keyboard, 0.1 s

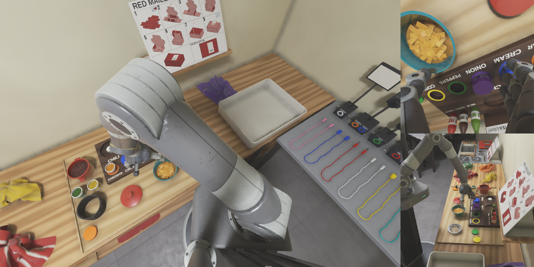R -278 804 316, -1 99 15, -100 -1 -4, 140, tips 0 -83 176, 30 81 178, 0 81 178, -30 81 178. Base. Camera 922, 0 86 51, 100 0 0

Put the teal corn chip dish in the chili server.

> d19 s7 x1
